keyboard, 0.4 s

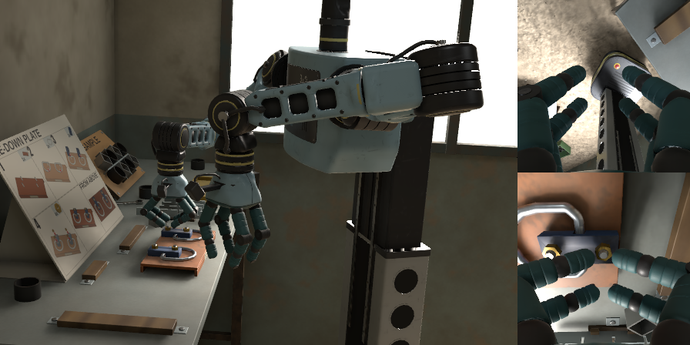R -188 514 1492, 0 100 0, -99 0 10, 13, tips 19 -15 109, 19 14 109, -19 12 108, -19 -12 108. L -26 375 987, 1 100 -1, -70 1 72, 33, tips 19 25 131, 19 -25 131, -19 -25 131, -19 25 131. Base. Camera 546, 1 24 97, 100 -4 0

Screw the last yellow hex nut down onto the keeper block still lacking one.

R> a13 s6 q45 middle 0 1 1 ring 0 -2 1
